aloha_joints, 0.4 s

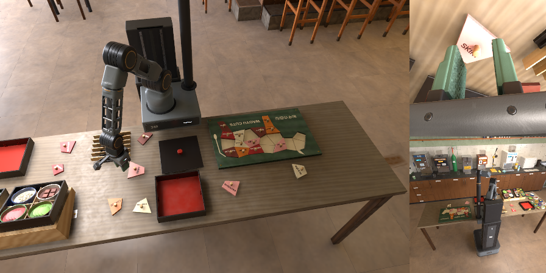R joints 34 32 121 1 27 11, 374 -213 91, 0 1 -100, -72 -69 -1, 32. Torso joints 564. Base. Camera 1135 42 1148, -63 11 -77, 18 98 0
[0.600, 0.563, 2.115, 0.015, 0.466, 0.192, 0.34, 0.564, 0.000, 0.000, 0.000]

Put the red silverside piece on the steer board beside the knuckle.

[0.912, 0.632, 1.970, 0.003, 0.547, -0.024, 0.34, 0.564, 0.000, 0.000, 0.000]
